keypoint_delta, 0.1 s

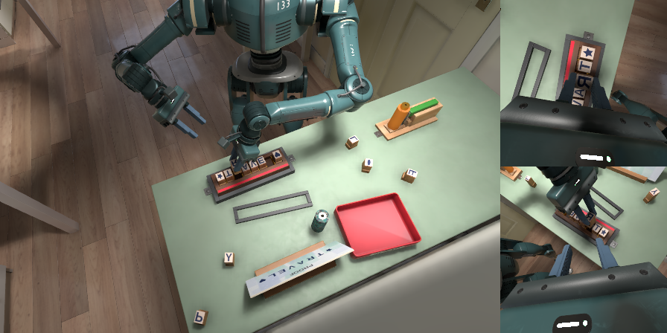R -203 665 518, 62 74 -25, -36 -1 -93, 45. L -98 771 452, -37 92 -15, -38 0 93, 28. Base. Camera 884, -6 87 49, 100 7 0

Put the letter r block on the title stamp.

R500500500500500500500500500 L500502500503499492498499507 B500500500
